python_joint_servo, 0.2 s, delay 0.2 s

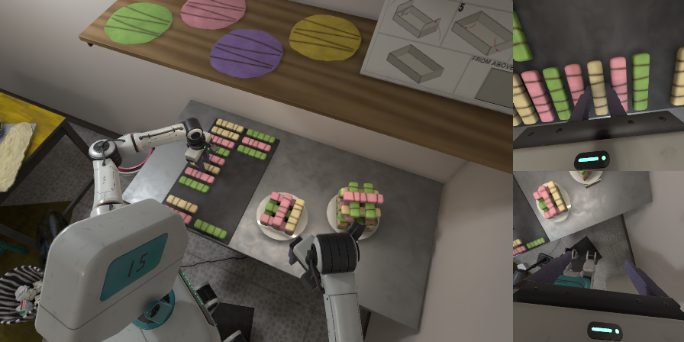R joints 140 36 -100 90 -49 109 -122, 383 -180 412, 0 0 -100, 0 -100 0, 128. L joints 61 76 -70 90 83 -83 -48, 428 487 24, 0 0 -100, -88 -48 0, 32. Torso joints 338. Base. Camera 212 -228 1175, 28 42 -86, 80 -60 -3
right.servo_j([2.444, 0.630, -1.753, 1.575, -0.851, 1.901, -2.138])
right.gripper.move(0.128)
left.servo_j([1.071, 1.326, -1.216, 1.576, 1.452, -1.443, -0.831])
left.gripper.move(0.032)
torso.move(0.338)
base.move(0.000, 0.000, 0.000)

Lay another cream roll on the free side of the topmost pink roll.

right.servo_j([2.444, 0.630, -1.753, 1.572, -0.851, 1.902, -2.140])
left.servo_j([1.191, 1.322, -1.242, 1.622, 1.478, -1.540, -0.747])
